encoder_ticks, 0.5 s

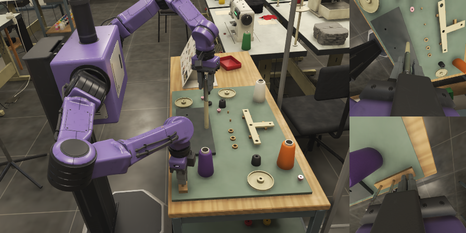R joints 139 87 19 136 50 87 -139, 333 -309 859, 0 0 -100, -28 -96 0, 7. L joints 121 16 67 97 93 90 -79, 452 2 1029, 0 0 -100, 84 -54 -1, 28. Torso joints 756. Base. Camera 343 -995 1589, -2 82 -57, 100 -3 -8
3632,3038,2259,3600,2615,3036,470,7,3430,2232,2810,3151,3106,3068,1150,28,756,0,0,2048

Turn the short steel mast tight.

3631,3036,2259,3599,2615,3033,472,0,3443,2229,2794,3155,3126,3049,1944,28,756,0,0,2048
